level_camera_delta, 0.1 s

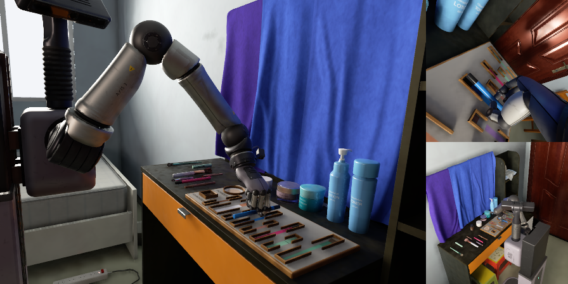R 114 285 639, 0 100 0, 45 0 -89, 1, tips 15 28 90, 16 46 92, 5 38 54, -9 35 49. Base. Camera 1061, 1 18 98, 100 -3 0

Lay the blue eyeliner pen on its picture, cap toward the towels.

R499504500500500500499t500504499i501496498m500500500r500500500
